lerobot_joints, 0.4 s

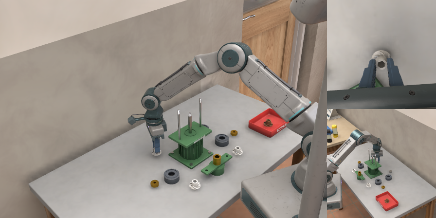R joints -26 53 24 79 -24 52 -29, 522 399 819, 0 0 -100, 100 -8 0, 20. Torso joints 480. Camera -646 733 1719, 82 -26 -51, -34 -94 -6
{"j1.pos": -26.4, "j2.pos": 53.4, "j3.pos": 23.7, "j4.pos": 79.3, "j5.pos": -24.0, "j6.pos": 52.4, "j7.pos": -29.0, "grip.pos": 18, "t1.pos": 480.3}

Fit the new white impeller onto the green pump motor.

{"j1.pos": -24.0, "j2.pos": 45.5, "j3.pos": 27.1, "j4.pos": 78.9, "j5.pos": -21.8, "j6.pos": 60.8, "j7.pos": -34.5, "grip.pos": 0, "t1.pos": 480.4}
